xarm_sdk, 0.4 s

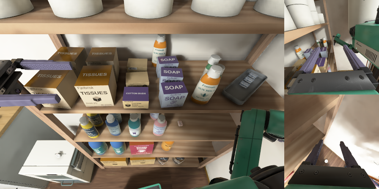R 223 -558 263, 10 -62 -77, -91 -37 19, 58. L 347 109 563, -13 -99 -7, -99 14 -7, 80. Camera 129 -16 734, 64 -14 -75, -21 -98 0
right.set_servo_cartesian([222.6, -557.7, 262.6, 166.6, -37.2, -59.4])
right.set_gripper_position(618)
left.set_servo_cartesian([347.3, 108.8, 562.9, -133.2, -84.2, -144.4])
left.set_gripper_position(850)

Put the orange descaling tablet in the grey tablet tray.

right.set_servo_cartesian([218.9, -526.8, 166.0, 168.6, -29.0, -51.0])
left.set_servo_cartesian([347.2, 108.6, 563.1, -133.0, -84.1, -144.6])
